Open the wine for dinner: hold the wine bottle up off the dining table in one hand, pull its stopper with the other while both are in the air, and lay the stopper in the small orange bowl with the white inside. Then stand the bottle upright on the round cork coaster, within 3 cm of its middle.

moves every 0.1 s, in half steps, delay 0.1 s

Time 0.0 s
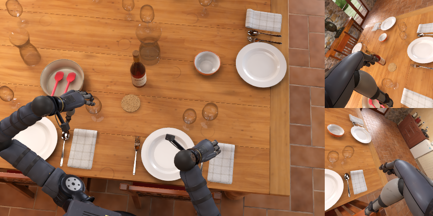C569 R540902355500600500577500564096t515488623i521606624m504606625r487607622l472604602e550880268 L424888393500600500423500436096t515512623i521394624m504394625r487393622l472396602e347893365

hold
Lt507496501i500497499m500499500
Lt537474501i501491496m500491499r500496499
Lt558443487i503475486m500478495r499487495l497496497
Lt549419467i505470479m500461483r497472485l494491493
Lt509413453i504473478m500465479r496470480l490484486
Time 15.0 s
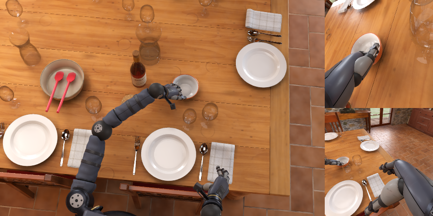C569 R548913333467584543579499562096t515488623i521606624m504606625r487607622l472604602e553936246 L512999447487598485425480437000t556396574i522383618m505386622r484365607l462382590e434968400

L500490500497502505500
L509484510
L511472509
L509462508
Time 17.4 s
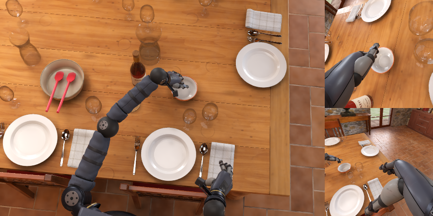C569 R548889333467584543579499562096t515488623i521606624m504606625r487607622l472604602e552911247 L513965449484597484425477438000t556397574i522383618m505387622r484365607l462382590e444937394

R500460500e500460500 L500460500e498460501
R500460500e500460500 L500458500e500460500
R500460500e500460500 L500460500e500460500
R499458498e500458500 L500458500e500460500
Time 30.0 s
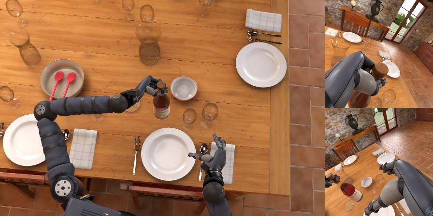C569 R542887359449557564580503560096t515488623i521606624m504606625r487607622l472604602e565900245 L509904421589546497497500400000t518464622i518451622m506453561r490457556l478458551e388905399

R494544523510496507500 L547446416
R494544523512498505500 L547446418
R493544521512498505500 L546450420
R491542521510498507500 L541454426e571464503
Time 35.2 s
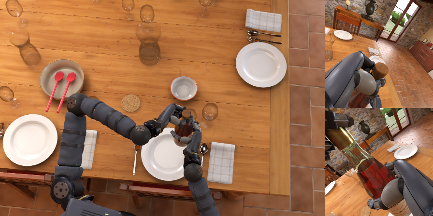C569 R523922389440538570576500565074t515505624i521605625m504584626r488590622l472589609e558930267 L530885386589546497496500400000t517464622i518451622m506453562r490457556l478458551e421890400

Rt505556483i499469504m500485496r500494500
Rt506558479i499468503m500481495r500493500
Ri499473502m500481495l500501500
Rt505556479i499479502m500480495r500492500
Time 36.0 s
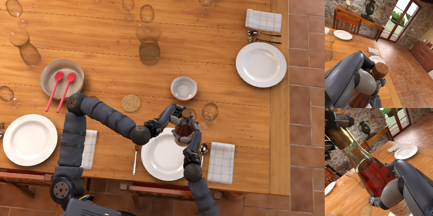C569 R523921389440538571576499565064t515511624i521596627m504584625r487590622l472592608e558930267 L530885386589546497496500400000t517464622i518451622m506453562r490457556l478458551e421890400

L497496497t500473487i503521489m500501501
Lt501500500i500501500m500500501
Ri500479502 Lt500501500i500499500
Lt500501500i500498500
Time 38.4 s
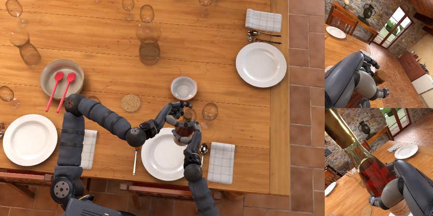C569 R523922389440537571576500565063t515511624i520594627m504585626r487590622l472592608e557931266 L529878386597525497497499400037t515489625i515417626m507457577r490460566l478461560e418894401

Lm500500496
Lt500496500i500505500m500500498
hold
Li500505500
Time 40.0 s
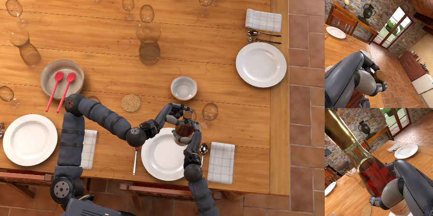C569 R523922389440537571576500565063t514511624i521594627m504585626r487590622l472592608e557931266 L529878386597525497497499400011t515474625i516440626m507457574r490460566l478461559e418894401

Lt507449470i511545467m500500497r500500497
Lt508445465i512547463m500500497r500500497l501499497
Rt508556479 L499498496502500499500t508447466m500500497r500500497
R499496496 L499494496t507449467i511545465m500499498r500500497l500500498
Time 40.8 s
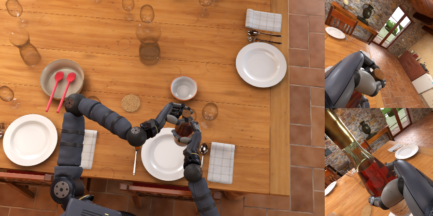C569 R523922389440538570576500565063t515511624i521594627m504584626r488590622l472592608e558930266 L529876386597524497497500400004t519466622i517443623m506451565r490460559l479460554e418892401

R499512496 L496478495t504454470m500502500l500499498e505488496
R499500496 L499480496
R499504496 L499478498t501455470m500502500r499499499l500499498
R497504497 L499480498i510543467m500503500
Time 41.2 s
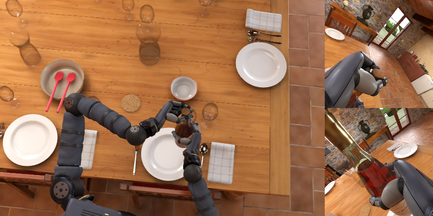C569 R523926389440538570576500565063t513511624i521594627m504584626r487589622l472592608e557932266 L529872386597525497497500400002t523465622i517445622m506452563r490459557l478459552e419891401

R497500497 L499486496
R499496496t509556479i499482502 L497490497t498455471r500498499
hold
hold
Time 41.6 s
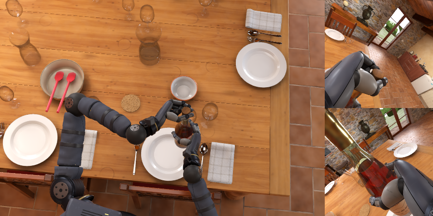C569 R523927389440538570576500565063t514511624i521595627m504584626r487589622l472592608e557934266 L529869386597525497497500400002t523466622i517446622m506453562r490458556l478458551e420889400

hold
L489496520502502508500
L482496547505504517500
L482504569509508524500t497454470m500502500
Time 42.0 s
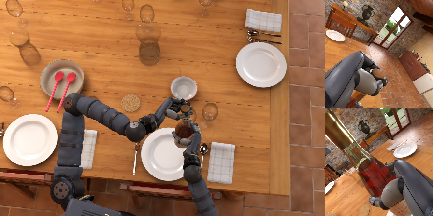C569 R523927389440538570576500565063t515511624i520595627m504584626r487589622l472592608e557934266 L528869391595531496495501400002t523466622i517446622m506453562r490457556l478458551e416889400

L487514587511508532500
R498494499 L494524595512508534500e479498500
L500528594512508534500
L501530591512508534500
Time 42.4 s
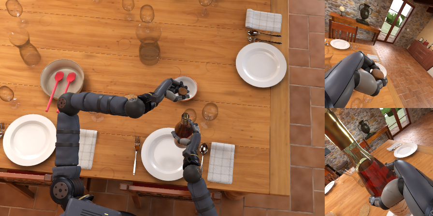C569 R523927389440538570576500565063t515511624i520595627m504584626r487589622l472592608e557933266 L526875412584554494488507401002t522466622i517446622m506453562r490457556l478458551e412890401

L503530591514510534500
L504532593514510534500t496454470
L503538591514508534500
L503546584516510533500
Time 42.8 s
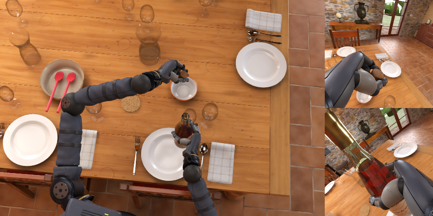C569 R523927389440538571576500565063t515511624i520595627m504584626r487589622l472592608e557934266 L526884433566575494478512403002t522466622i517446622m506453562r490457556l478458551e418890400

L505556576517512531500
L505572561518514526500e521512500
L505586546519516522500e505524503
L505594534519520517500e500534506
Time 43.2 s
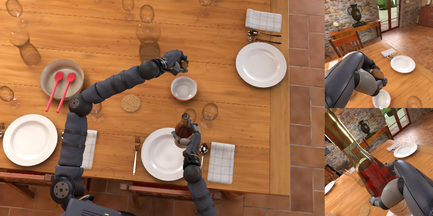C569 R523927389440538570576500565063t515511624i520595627m504584626r487589622l472592608e557934266 L527898446551586497466517408002t522466622i517446622m506453562r490457556l478458551e423891400

L503600526518520513500
L504600522518520512500t495454470i509543467
L504600520518520513500
L504600520518520513500
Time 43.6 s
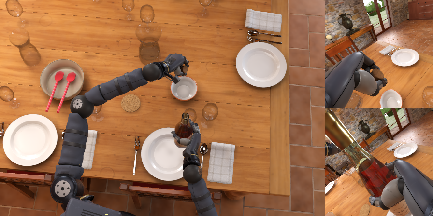C569 R523927389440538570576500565063t515511624i520595627m504584626r487589622l472592608e557934266 L528924454539592503448525419002t520467622i517446622m506453562r490457556l478458551e423902402

L504600522518520512500e507536502
L505600519518520512500e513534501
L505600519518520512500e516538498
L505600519518520513500e519542495
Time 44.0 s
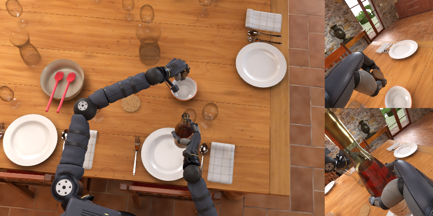C569 R523927389440538570576500565063t515511624i520595627m504584626r487589622l472592608e557933266 L529944458532594509435529430002t518467622i517446622m506453561r490457556l478458551e424908402

L505600519518520513500e529544494
L504600522518518512500e533546491
Rr500491500 L504596520518518512500e538548487
L502586516516518512500e539546485
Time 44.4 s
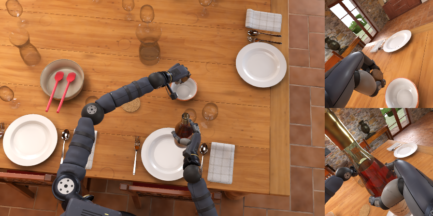C569 R523927389440538570576500565063t515511624i520595627m504584626r487589622l472592608e557933266 L530970464523595519421530447002t516467622i518446622m506453561r490457556l478458551e433921400

L504572513513516509500e538540481
L503554510510510507500
L502536506507508504500
L501516502505504503500
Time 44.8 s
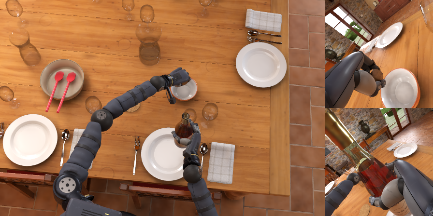C569 R523927389440538570576500565063t515511624i520595627m504584626r487589622l472592608e557934266 L531983467520595524415529456002t516467622i518446622m506453561r490457556l478458551e441928396

L498502501
L498494499502500499500
L498496499
hold
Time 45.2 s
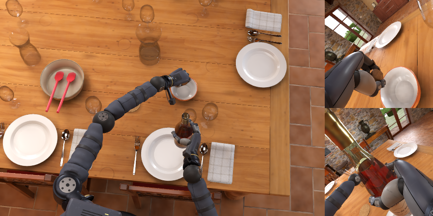C569 R523927389440538570576500565063t515511624i520595627m504584626r487589622l472592608e557934266 L531984468520595525415529457002t516467622i518446622m506453561r490457556l478458551e441929396

hold
hold
hold
hold
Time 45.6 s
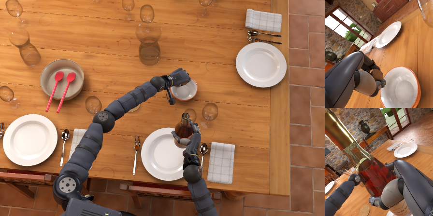C569 R523927389440538570576500565063t515511624i520595627m504584626r487589622l472592608e557934266 L531984468520595525415529457002t516467622i518446622m506453561r490457556l478458551e441929396

L499494498
hold
hold
hold
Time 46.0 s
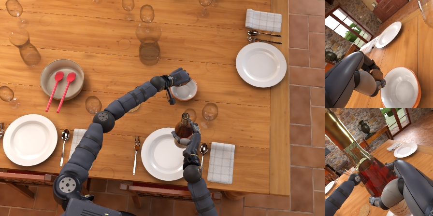C569 R523927389440538570576500565063t515511624i520595627m504584626r487589622l472592608e557934266 L531983468520595525415529457002t516467622i518446622m506453561r490457556l478458551e441929396

R499492496 L499498498
Re504492501 L499504498e500506500
L497512497t501453469i508542467e496516501
Re503500503 L498518499e498522501
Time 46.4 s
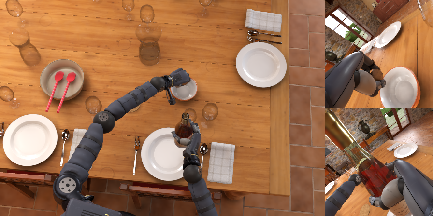C569 R523927389440538570576500565063t515511624i520595627m504584626r487589622l472592608e557933266 L531985468520595525415529457002t516467622i518446622m506453561r490457556l478458551e441929396

Re504504505 L498524499e500526500
R499492496e504506507 L499530498e500532500
Re504508507 L499534498e500536500
Re504508507 L499534498e500538500
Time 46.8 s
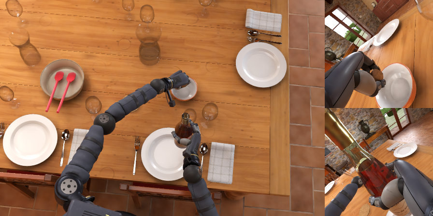C569 R523927389440538570576500565063t515511624i520595627m504584626r487589622l472592608e558936267 L531992468520595525415529457002t516467622i518446622m506453561r490457556l478458551e441937396

Re502508508 L499534498e500538500
Re502508508 L498536499e500540500
Re502508508 L498532499e500536500
Re502506506 L499528496e500532500
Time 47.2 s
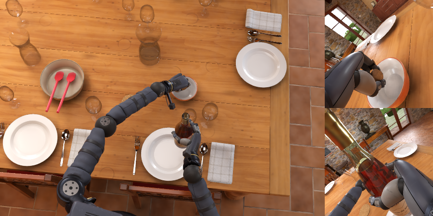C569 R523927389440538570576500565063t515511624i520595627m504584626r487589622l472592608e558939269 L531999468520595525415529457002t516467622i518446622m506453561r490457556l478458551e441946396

R499494496e501504504 L499524496e500528500
Re501504504 L499520498e500522500
R499496496 L498512499e498516501
L498504499t502452469i508542468e498506501
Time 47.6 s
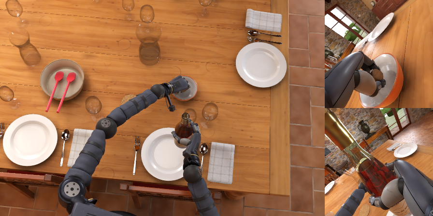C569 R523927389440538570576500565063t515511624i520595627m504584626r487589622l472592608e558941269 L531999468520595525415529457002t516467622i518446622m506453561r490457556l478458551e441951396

hold
L499496498
hold
hold
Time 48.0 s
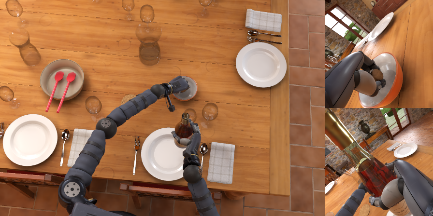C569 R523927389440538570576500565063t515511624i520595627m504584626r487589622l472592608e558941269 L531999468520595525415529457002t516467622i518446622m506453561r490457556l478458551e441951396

Lt502455473i507539473
Rt507556479i501481502m500481496 Lt499478491i503520491m500500501
Lt500501500i500499500
Lt500501500i500498500
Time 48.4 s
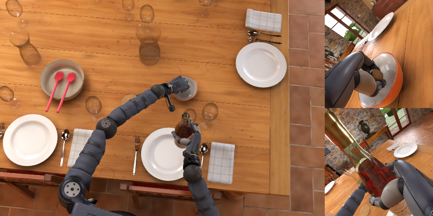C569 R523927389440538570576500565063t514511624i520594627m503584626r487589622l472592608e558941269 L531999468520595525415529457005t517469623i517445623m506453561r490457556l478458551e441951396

Lt500502500i501497500m500500501
Lt499502500i500497500
Lt499509500i499488501m500500502r500501502l500501501
Lt498514501i498483502m500502505r500502506l501502505
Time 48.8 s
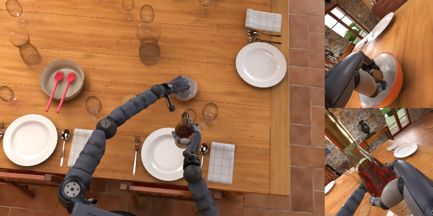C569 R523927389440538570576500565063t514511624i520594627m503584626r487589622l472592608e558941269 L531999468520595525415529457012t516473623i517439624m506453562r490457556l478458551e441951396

Lt499510501m500503509r500501505l500501504
Lm500501507r500501503l500500504
Lm500500506r500500502l500501504
Lt500499500m500501504r500500502l501501504
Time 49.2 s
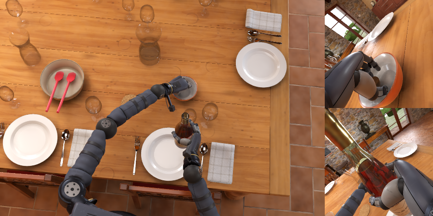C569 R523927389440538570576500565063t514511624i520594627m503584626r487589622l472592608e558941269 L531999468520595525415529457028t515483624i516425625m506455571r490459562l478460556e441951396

Li500499500m500501503r500500502l501501503
L498482499r500500502
L497462497m500500501r500500502
L493440491496500501500r500500502
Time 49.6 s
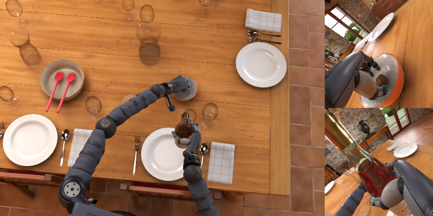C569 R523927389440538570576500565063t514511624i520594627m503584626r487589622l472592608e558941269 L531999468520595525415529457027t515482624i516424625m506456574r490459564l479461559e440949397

L487428485491500505500
L475436472484498511500r500501501
L461460459476496517500
L455476452470496519500
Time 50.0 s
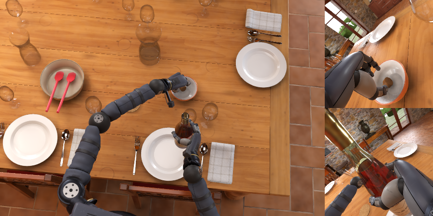C569 R523927389440538570576500565063t514511624i520594627m503584626r487589622l472592608e558941269 L526990462512598514413517453027t515482624i516424625m506457574r490460566l479461559e433940400

L455482451468496519500
L454484449469496521500e481472505
L454484449469496521500
L455488451469496521500
